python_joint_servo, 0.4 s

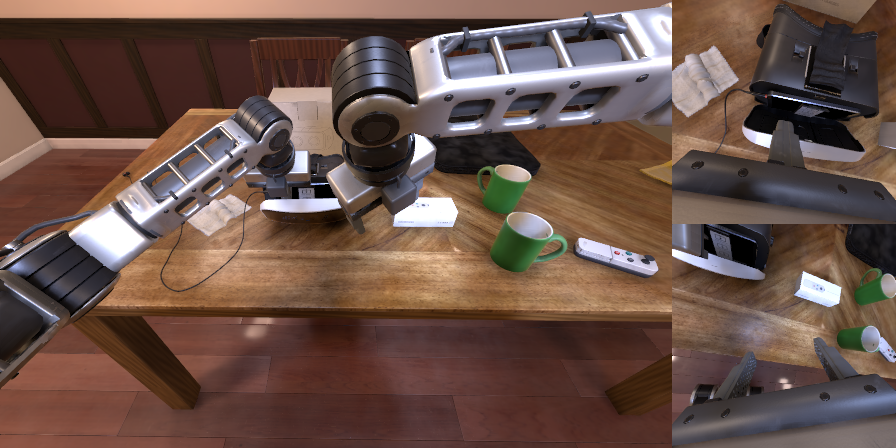R joints 108 23 -97 112 78 -95 61, 443 -76 194, 43 -21 -88, 36 -85 38, 80. L joints 64 16 -55 79 37 -91 47, 605 94 105, 47 1 -88, 2 -100 0, 0. Torso joints 327. Head -1 42. Camera 124 -1 448, 75 -1 -66, -1 -100 0
right.servo_j([1.877, 0.394, -1.701, 1.950, 1.369, -1.662, 1.066])
right.gripper.move(0.080)
left.servo_j([1.117, 0.285, -0.957, 1.382, 0.651, -1.583, 0.820])
left.gripper.move(0.000)
torso.move(0.327)
head.move(-0.015, 0.724)

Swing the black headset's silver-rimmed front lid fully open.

right.servo_j([1.897, 0.355, -1.843, 2.019, 1.129, -1.599, 0.996])
left.servo_j([1.033, 0.329, -0.978, 1.501, 0.618, -1.584, 0.883])
head.move(-0.012, 0.723)
